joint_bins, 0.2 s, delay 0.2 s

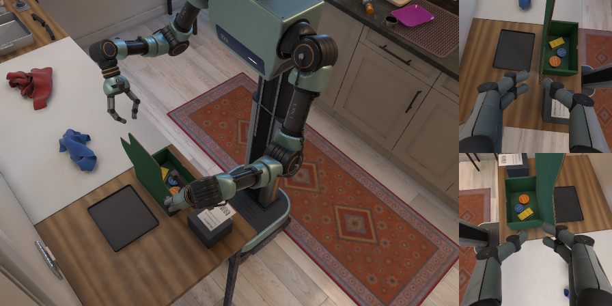R joints 7 23 109 62 -98 22, 477 -186 242, 11 62 -78, 99 -8 7, 24, tips 0 -21 145, 12 20 146, -12 19 146. L joints 20 14 95 51 -106 18, 535 185 241, 6 -57 -82, -100 -7 -2, 21, tips 0 20 145, 12 -19 146, -12 -19 146. Torso joints 921. Base. Camera 844 721 1281, -42 -43 -80, -77 64 5

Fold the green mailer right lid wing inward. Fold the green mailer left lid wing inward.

141 116 110 109 118 118 49 128 127 128 128 129 128 128 128 128 127 127 130 126 127 128 50 128 128 128 128 128 128 128 128 128 128 128 128 128
